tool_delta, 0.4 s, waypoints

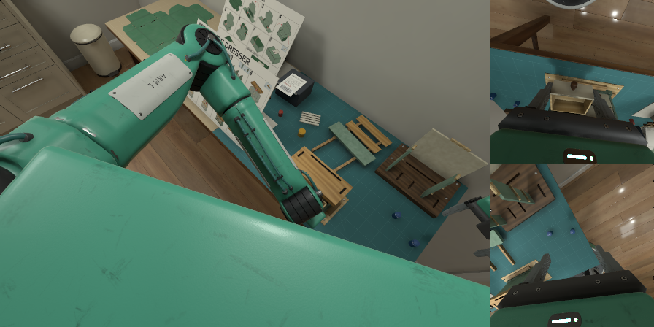R 522 551 106, 0 100 1, 36 1 -93, 90. L 178 664 200, 28 93 25, -65 0 76, 76. Base. Camera 752, 0 88 47, 100 0 0

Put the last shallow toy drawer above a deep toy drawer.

R500500500 L493499504499501499490 B500500500
